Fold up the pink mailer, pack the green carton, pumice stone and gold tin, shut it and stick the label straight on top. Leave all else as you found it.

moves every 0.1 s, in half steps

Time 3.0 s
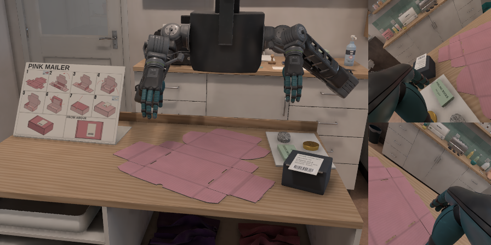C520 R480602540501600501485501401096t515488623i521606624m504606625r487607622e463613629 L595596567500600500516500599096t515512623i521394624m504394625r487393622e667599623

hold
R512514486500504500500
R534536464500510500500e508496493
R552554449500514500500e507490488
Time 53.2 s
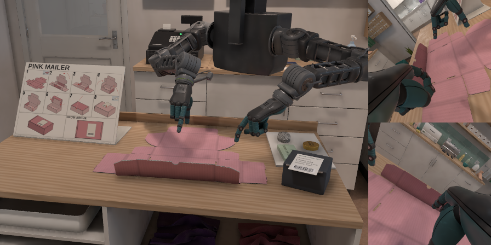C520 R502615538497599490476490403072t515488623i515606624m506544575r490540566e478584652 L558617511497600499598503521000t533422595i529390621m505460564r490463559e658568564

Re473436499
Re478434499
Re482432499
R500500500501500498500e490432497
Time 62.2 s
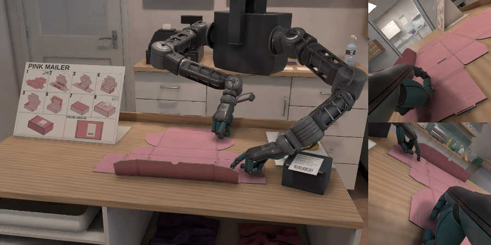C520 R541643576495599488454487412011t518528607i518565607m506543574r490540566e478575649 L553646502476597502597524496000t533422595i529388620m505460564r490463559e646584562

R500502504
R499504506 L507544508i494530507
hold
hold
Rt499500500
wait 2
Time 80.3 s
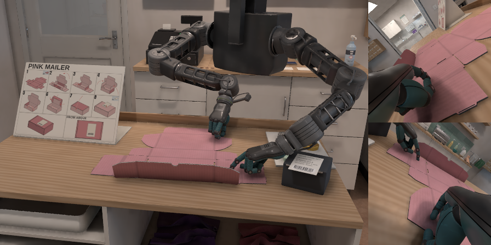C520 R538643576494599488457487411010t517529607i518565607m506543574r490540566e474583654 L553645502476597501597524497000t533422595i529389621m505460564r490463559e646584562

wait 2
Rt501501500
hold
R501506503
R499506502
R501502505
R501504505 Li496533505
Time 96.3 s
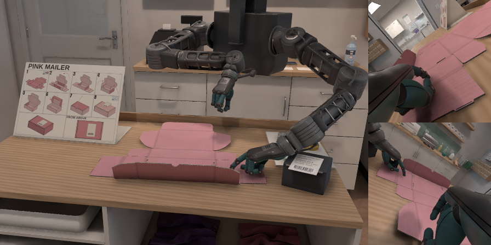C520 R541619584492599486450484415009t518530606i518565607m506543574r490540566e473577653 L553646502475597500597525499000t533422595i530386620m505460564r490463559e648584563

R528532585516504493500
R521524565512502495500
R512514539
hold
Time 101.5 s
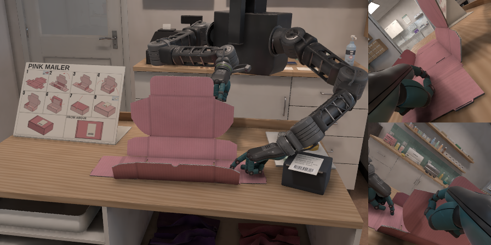C520 R533602550487592464470461413000t532578594i529611621m505541564r490538559e476572650 L554646502475597500597525499000t533422595i529385619m505460564r490463559e648584563

R471532511496482500500
R462562550492484502500
R457584568487482502500
R455596562490482501500i500501500e443550576
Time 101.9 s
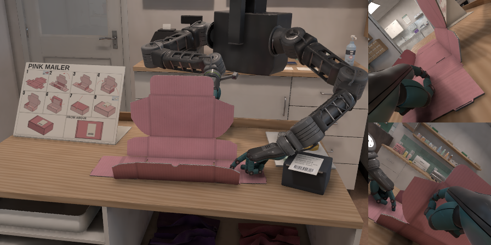C520 R525610551492590457483456412000t532578594i528613619m505541564r490538559e466577659 L554646502475597500597525499000t533422595i529386619m505460564r490463559e648584563

R456600549493484501500e456544569
R462594531496488500500i501500500e474536550
R471588518i500499501
R481566512i500499501
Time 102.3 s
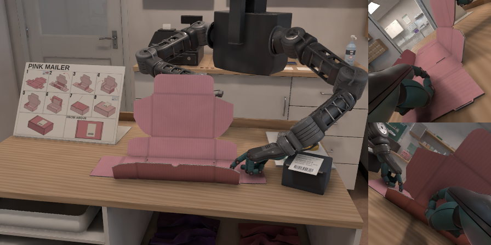C520 R517628557495588453491453412000t532578594i529611620m505541564r490538559e460586670 L554646502475597500597525499000t533422595i529385619m505460564r490463559e648584563

R494534510i500499501
hold
hold
R498492487510498499500
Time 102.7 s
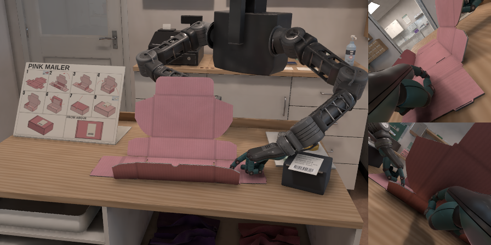C520 R517632557495588453491452412000t532578594i529609622m505541564r490538559e460588671 L554646502475597500597525499000t533422595i529385619m505460564r490463559e648584563

R496478468517496498500 Li499535507
R496468447517498498500
R496474442514500499500
R495484440514500499500e536458445
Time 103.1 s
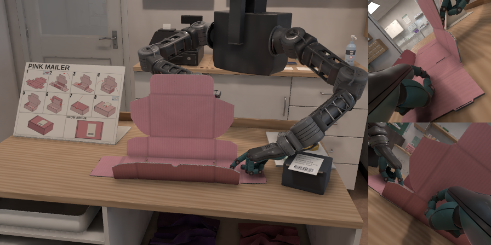C520 R516627547497592462492462408000t532578594i528607623m505541564r490538559e464580663 L554646502475597500597525499000t533422595i529386619m505460564r490463559e648584563

R494492441514500499500i501504498
R495502444514500499500
R496514450513500498500i500506497
R495524456i500506498
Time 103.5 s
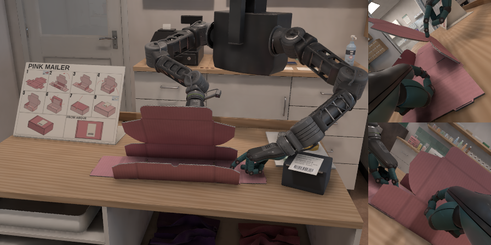C520 R515627535498596471492471405000t532578594i529608622m505541564r490538559e473575653 L554646502475597500597525499000t533422595i529386619m505460564r490463559e648584563

R497530464505500499500i500505498
R498532476504500500500e539524481
R498526487e528524488
R498524499499500502500
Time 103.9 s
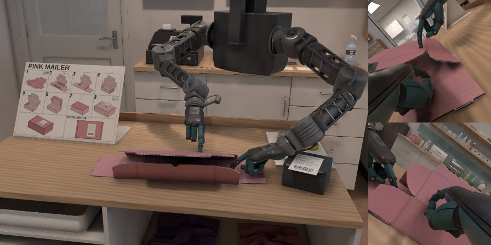C520 R514631528498596473492473404000t532578594i529612620m505541564r490538559e480578648 L554646502475597500597525499000t533422595i530386619m505460564r490463559e648584563

R500518504497500501500i501502500
R500504521
R502488538i501500500
R504478553500502500500i500499501
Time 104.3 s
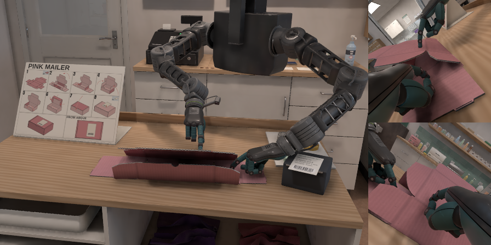C520 R514631528498595470492470405000t532578594i529615620m505541564r490538559e478579650 L554646502475597500597525499000t533422595i530386619m505460564r490463559e648585563

R507480561495502501500i500497501
R506490566492500502500
R506498566490500501500i499496501
R505504560490500501500i499497501
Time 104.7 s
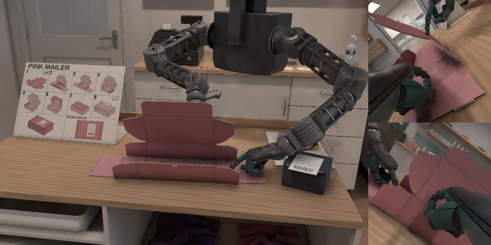C520 R515626539497593464492464407000t532578594i529611621m505541564r490538559e469581658 L554646502475597500597525499000t533422595i530386619m505460564r490463559e648584563

R505508551490500501500i499497501
R504510541493500501500
R504510534496500500500e488508516
R503510532
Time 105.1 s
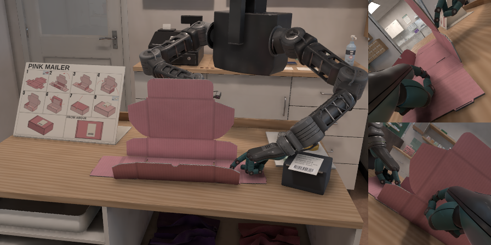C520 R516627546497591458492458410000t532578594i528608622m505541564r490538559e465584664 L554646502475597500597525499000t533422595i530386619m505460564r490463559e648584563

R502512533
R504516537
R504518537i501501500
R504520534
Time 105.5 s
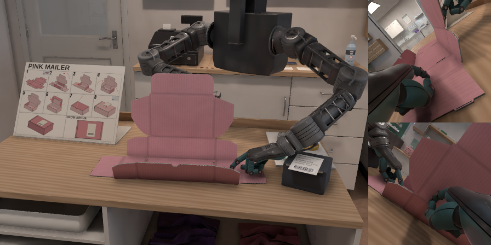C520 R516629551497591458492458410000t532578594i529609622m505541564r490538559e463586667 L554646502475597500597525499000t533422595i530386619m505460564r490463559e648584563

R503520532i500501500
R501514523
R503508515
hold
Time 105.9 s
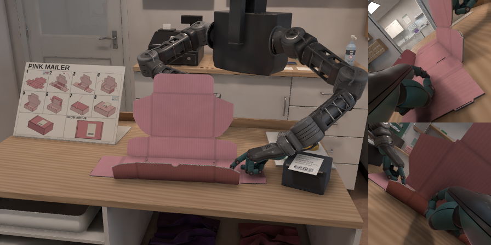C520 R516631554497591458492458410000t532578594i529609622m505541564r490538559e462588669 L554646502475597500597525499000t533422595i530386619m505460564r490463559e648584563

hold
Li498535507
hold
R503502515502502501500 L508558526
R512494544507514499500 L499530522501504478500
R525484574513526498500e497498501 L489500519499502477500
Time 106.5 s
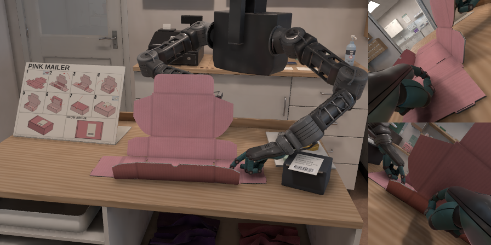C520 R517630556495591460489459409000t532578594i529609622m505541564r490538559e462588669 L553646502476597501597524499000t533422595i529388620m505460564r490463559e648584563

R531476591516532496500e499494497 L487482515i498534506
R531468591519532495500 L492470509
R526460588522530494500 L498446503i498522502
R522454586525528493500 L495418497496504491500i499507500
